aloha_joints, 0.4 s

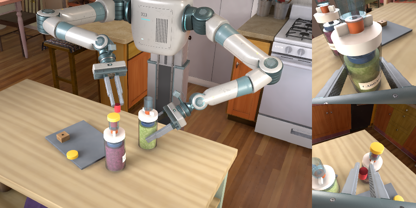R joints 93 23 -96 106 -132 49 59, 710 91 236, 59 53 -61, 67 -74 0, 23. L joints 62 61 -90 114 40 -13 -151, 630 179 65, 57 -67 -47, -76 -65 0, 79. Torso joints 751. Base. Camera 1688 635 887, -80 -31 -51, -38 92 3
[1.080, 1.072, -1.569, 1.993, 0.697, -0.224, -2.631, 0.62, 1.623, 0.398, -1.670, 1.843, -2.306, 0.856, 1.034, 0.18, 0.751, 0.000, 0.000, 0.000]

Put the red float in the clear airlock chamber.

[1.073, 1.068, -1.569, 1.988, 0.692, -0.226, -2.632, 0.59, 1.703, 0.279, -1.622, 1.911, -2.221, 0.919, 1.056, 0.15, 0.753, 0.000, 0.000, 0.000]
